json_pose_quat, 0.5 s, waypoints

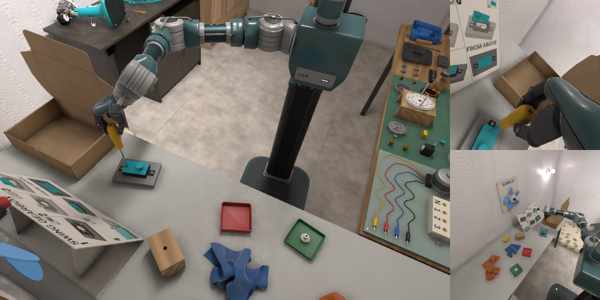R 541 -510 1005, 2 0 -100, 16 -99 1, 19, tips 16 28 124, 24 63 126, 5 60 125, -10 43 55, -22 41 50. Base. Camera 1000 -4 1645, -62 -20 -76, -36 93 5
{"arm": {"position": [0.541, -0.510, 1.005], "rotation": [0.002, 0.997, 0.081, 0.012], "gripper": 0.019, "thumb": [0.016, 0.028, 0.124], "index": [0.024, 0.063, 0.126], "middle": [0.005, 0.060, 0.125], "ring": [-0.010, 0.043, 0.055], "little": [-0.022, 0.041, 0.050]}, "base": [0.000, 0.000, 0.000]}

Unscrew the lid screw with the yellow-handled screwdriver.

{"arm": {"position": [0.539, -0.508, 0.999], "rotation": [0.006, 0.986, -0.166, 0.003], "gripper": 0.005, "thumb": [0.018, 0.048, 0.118], "index": [0.022, 0.050, 0.121], "middle": [0.006, 0.052, 0.121], "ring": [-0.010, 0.042, 0.056]}}
